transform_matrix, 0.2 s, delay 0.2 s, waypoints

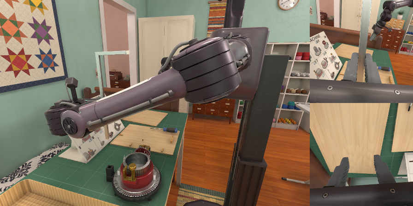R 485 -337 219, 36 -10 -93, 5 99 -9, 44. L 515 303 382, 12 -99 -5, -99 -12 4, 11. Base. Camera 163 794 560, 27 -91 -32, -96 -28 0
right matrix: -0.931 0.049 0.363 0.485 0.012 0.995 -0.104 -0.337 -0.366 -0.093 -0.926 0.219; gripper: 0.044
left matrix: 0.049 -0.992 0.118 0.515 -0.048 -0.120 -0.992 0.303 0.998 0.043 -0.053 0.382; gripper: 0.011
base: 0.000 0.000 0.000

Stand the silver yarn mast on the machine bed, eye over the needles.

right matrix: -0.935 0.049 0.351 0.484 0.015 0.995 -0.101 -0.338 -0.354 -0.089 -0.931 0.219
left matrix: 0.049 -0.992 0.118 0.516 -0.035 -0.119 -0.992 0.311 0.998 0.045 -0.041 0.322; gripper: 0.000
